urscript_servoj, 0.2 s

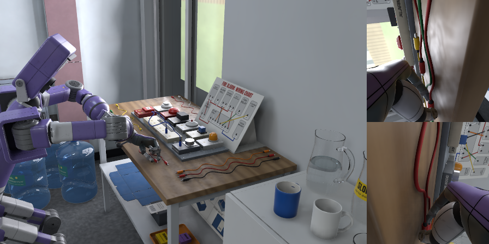R joints 129 20 -113 98 35 -107 55, 597 -172 810, 7 -86 -50, 100 8 0, 6, tips 15 31 124, 15 62 125, 6 43 74, -10 40 66. L joints 126 38 -110 109 26 -107 50, 576 277 810, 2 87 -50, -100 2 0, 7, tips 15 -31 125, 15 -62 126, 6 -44 74, -10 -40 66. Torso joints 264. Base. Camera 63 -1528 1552, 42 83 -36, 90 -44 1
servoj([2.2447, 0.3461, -1.9793, 1.7107, 0.6094, -1.8719, 0.9521]) # right
rq_move(238) # right
set_thumb([0.015, 0.031, 0.124]) # right
set_index([0.015, 0.062, 0.125]) # right
set_middle([0.006, 0.043, 0.074]) # right
set_ring([-0.010, 0.040, 0.066]) # right
servoj([2.1940, 0.6695, -1.9241, 1.8956, 0.4546, -1.8708, 0.8711]) # left
rq_move(237) # left
set_thumb([0.015, -0.031, 0.125]) # left
set_index([0.015, -0.062, 0.126]) # left
set_middle([0.006, -0.044, 0.074]) # left
set_ring([-0.010, -0.040, 0.066]) # left
set_torso([0.264])
set_base([0.000, 0.000, 0.0000])

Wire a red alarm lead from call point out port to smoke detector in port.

servoj([2.2436, 0.3461, -1.9800, 1.7094, 0.6101, -1.8696, 0.9514]) # right
rq_move(240) # right
set_thumb([0.015, 0.032, 0.124]) # right
set_index([0.015, 0.061, 0.125]) # right
set_middle([0.006, 0.043, 0.075]) # right
set_ring([-0.010, 0.040, 0.065]) # right
servoj([2.1931, 0.6693, -1.9242, 1.8943, 0.4558, -1.8680, 0.8707]) # left
rq_move(243) # left
set_thumb([0.015, -0.034, 0.124]) # left
set_index([0.015, -0.060, 0.125]) # left
set_base([0.000, 0.000, -0.0001])
